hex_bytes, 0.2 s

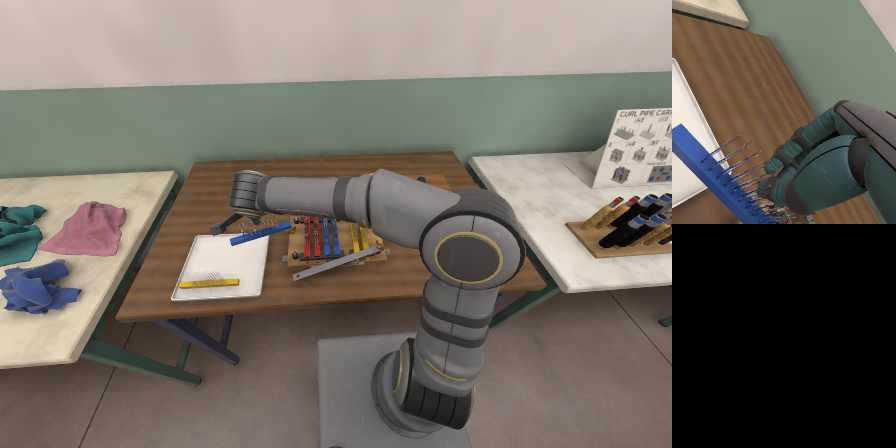R -199 441 389, -2 100 9, -45 -9 89, 4, tips 13 29 104, 17 46 106, 3 46 105. Base. Head -4 50. Camera 636, 0 76 64, 100 0 0

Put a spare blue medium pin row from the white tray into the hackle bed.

6A87B380C81082E626FFF800800800800800800800800800800800800800800
